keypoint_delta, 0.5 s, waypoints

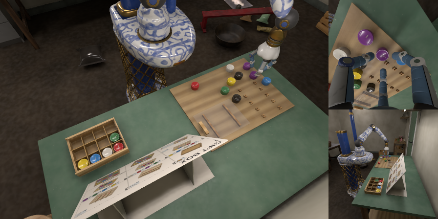R 448 667 638, 0 100 -2, 62 -1 -79, 47, tips 0 -32 146, 27 16 147, -27 15 147. Base. Camera 1511, 0 85 52, 100 0 0

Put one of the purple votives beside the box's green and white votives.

R499532501497500504502500497t500499500i501500500m500500500
